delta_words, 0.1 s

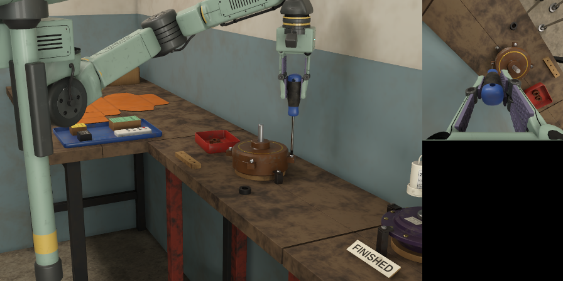R 198 265 1320, 1 100 1, -96 1 28, 31. Base. Camera 1282, 0 28 96, 100 0 0

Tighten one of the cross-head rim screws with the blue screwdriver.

R left 1 down 2 away 1 cw 27 close 9 B500500500
